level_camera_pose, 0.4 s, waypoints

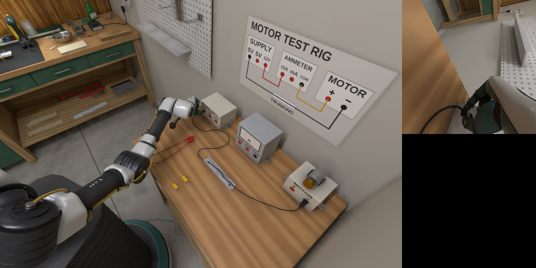R -32 720 763, 59 74 31, -47 1 88, 2, tips 9 32 124, 16 54 126, 7 44 66, -10 42 59, -21 41 53. Base. Camera 767, -2 76 65, 100 3 0
R492680441559574531453501588002t500500500i500500500m500500500r500500500l500500500 B500500500

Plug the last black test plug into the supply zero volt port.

R496680443560572535449501586000t501534485i506469482m500501498r500501499l500501498
